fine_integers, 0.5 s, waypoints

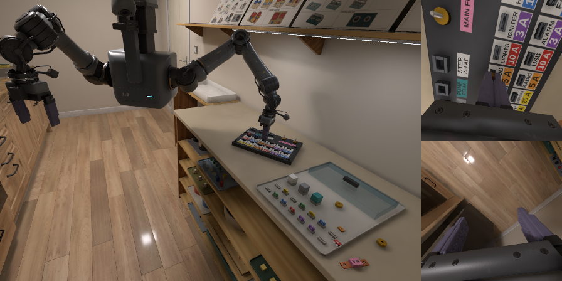R 566 -112 279, 0 0 -100, 0 100 0, 94. L 54 682 54, 0 -1 -100, 90 -43 1, 4. Base. Camera 1123 503 572, -88 -9 -47, -13 99 5
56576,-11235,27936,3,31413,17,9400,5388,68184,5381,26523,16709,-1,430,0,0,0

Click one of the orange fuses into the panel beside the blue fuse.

56563,-11314,27944,4,31415,5,9400,5394,68166,4825,26525,16710,-24,2230,0,9,0
